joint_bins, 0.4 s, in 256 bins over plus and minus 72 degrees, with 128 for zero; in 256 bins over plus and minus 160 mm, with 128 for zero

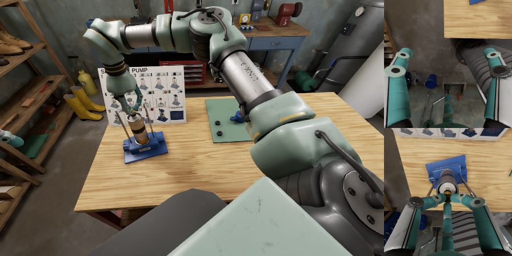R joints 105 19 -107 73 -103 100 -12, 587 -112 251, 0 0 -100, -85 -52 1, 11, tips 0 -13 145, 11 8 145, -13 6 145. L joints 119 44 -93 106 -109 125 -70, 438 216 395, 0 0 -100, 0 -100 0, 142, tips 0 82 147, 71 -41 147, -71 -41 147. Torso joints 426. Base. Head -35 48. Camera 91 -44 640, 55 -38 -74, -57 -82 0

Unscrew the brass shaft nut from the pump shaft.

130 127 124 128 133 124 39 0 128 129 128 127 128 127 129 128 127 128 128 128 128 128 128 128 255 128 128 128 128 128 128 128 128 128 128 128 128 128 128 128
